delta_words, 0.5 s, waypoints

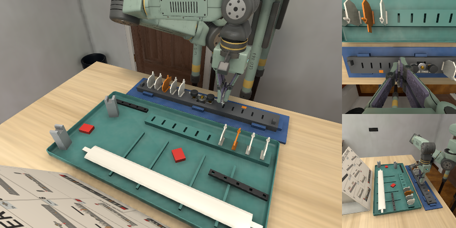R 148 384 505, -1 100 -1, -89 0 45, 2. Base. Camera 468, -2 67 74, 100 2 0

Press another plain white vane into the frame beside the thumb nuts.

R right 5 down 12 away 9 tipaway 0 close 2 B500500500
